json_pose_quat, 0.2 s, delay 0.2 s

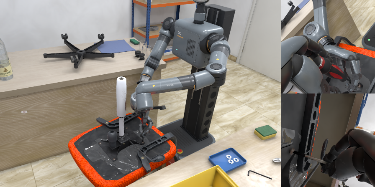R 564 219 696, 68 52 -51, -61 79 0, 0, tips 17 44 123, 24 54 126, 6 46 124, -13 54 120. L 571 232 824, -5 -6 -100, 38 92 -7, 49, tips 15 -11 123, 26 -77 124, 6 -77 125, -13 -40 67. Camera 1092 1025 1584, -45 -71 -54, -86 52 3
{"right": {"position": [0.564, 0.219, 0.696], "rotation": [0.468, -0.278, 0.823, 0.161], "gripper": 0.000, "thumb": [0.017, 0.044, 0.123], "index": [0.024, 0.054, 0.126], "middle": [0.006, 0.046, 0.124], "ring": [-0.013, 0.054, 0.120]}, "left": {"position": [0.571, 0.232, 0.824], "rotation": [0.019, -0.194, -0.980, 0.034], "gripper": 0.049, "thumb": [0.015, -0.011, 0.123], "index": [0.026, -0.077, 0.124], "middle": [0.006, -0.077, 0.125], "ring": [-0.013, -0.040, 0.067]}}

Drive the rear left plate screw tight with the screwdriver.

{"right": {"position": [0.565, 0.218, 0.697], "rotation": [0.469, -0.278, 0.823, 0.160], "thumb": [0.018, 0.051, 0.121], "index": [0.023, 0.046, 0.123], "middle": [0.006, 0.044, 0.123]}, "left": {"position": [0.571, 0.231, 0.824], "rotation": [0.032, 0.222, -0.974, 0.026], "gripper": 0.044, "thumb": [0.016, -0.016, 0.123], "index": [0.026, -0.076, 0.125], "middle": [0.006, -0.076, 0.124], "ring": [-0.013, -0.041, 0.068]}}
